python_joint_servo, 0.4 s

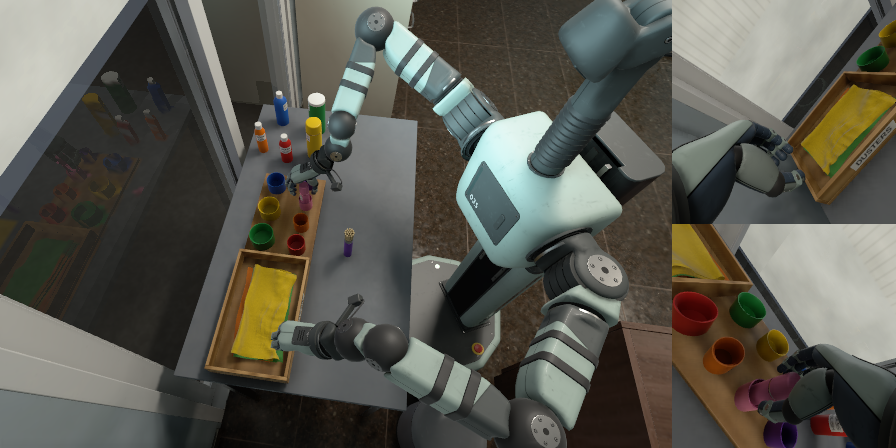R joints 131 51 28 125 47 31 -12, 465 -310 79, 0 0 -100, 95 -31 0, 42, tips 13 12 105, 18 66 106, 3 67 105, -11 67 103. L joints 98 41 88 97 52 13 -66, 593 112 179, 12 -8 -99, -87 47 -14, 24, tips 12 -21 104, 17 -58 105, 3 -58 105, -10 -58 102. Torso joints 727. Base. Camera 576 306 971, -16 -47 -87, -95 30 1
right.servo_j([2.278, 0.891, 0.492, 2.176, 0.821, 0.548, -0.203])
right.gripper.move(0.042)
right.move_thumb(0.013, 0.012, 0.105)
right.move_index(0.018, 0.066, 0.106)
right.move_middle(0.003, 0.067, 0.105)
right.move_ring(-0.011, 0.067, 0.103)
left.servo_j([1.715, 0.715, 1.541, 1.685, 0.906, 0.233, -1.147])
left.gripper.move(0.024)
left.move_thumb(0.012, -0.021, 0.104)
left.move_index(0.017, -0.058, 0.105)
left.move_middle(0.003, -0.058, 0.105)
left.move_ring(-0.010, -0.058, 0.102)
torso.move(0.727)
base.move(0.000, 0.000, 0.000)

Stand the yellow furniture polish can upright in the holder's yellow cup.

right.servo_j([2.491, 0.916, 0.497, 2.222, 0.947, 0.392, -0.178])
right.gripper.move(0.049)
right.move_thumb(0.013, 0.007, 0.105)
right.move_index(0.018, 0.071, 0.106)
right.move_middle(0.003, 0.072, 0.105)
right.move_ring(-0.011, 0.072, 0.103)
left.gripper.move(0.025)
left.move_thumb(0.013, -0.020, 0.105)
left.move_middle(0.003, -0.059, 0.106)
left.move_ring(-0.010, -0.057, 0.102)
